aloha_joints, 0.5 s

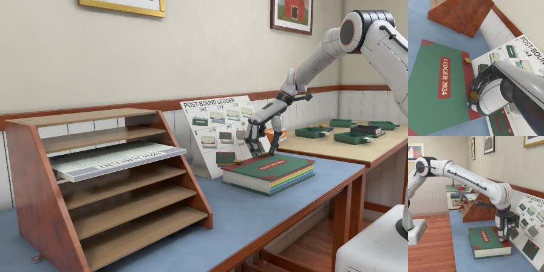R joints 34 47 65 13 88 -133, 679 -258 77, 1 0 -100, 51 86 0, 26, tips 24 41 177, 36 88 179, 4 89 178, -14 60 88, -31 58 79. Torso joints 473. Base. Camera -50 674 351, 74 -65 -18, -66 -75 -2
[0.594, 0.824, 1.127, 0.226, 1.542, -2.313, 0.19, 0.024, 0.041, 0.177, 0.036, 0.088, 0.179, 0.004, 0.089, 0.178, -0.014, 0.060, 0.088, -0.031, 0.058, 0.079, 0.473, 0.000, 0.000, 0.000]

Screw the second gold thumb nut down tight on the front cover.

[0.594, 0.824, 1.127, 0.226, 1.542, -2.313, 0.01, 0.016, 0.058, 0.174, 0.036, 0.071, 0.176, 0.014, 0.082, 0.175, -0.014, 0.060, 0.087, -0.030, 0.058, 0.078, 0.473, 0.000, 0.000, 0.000]
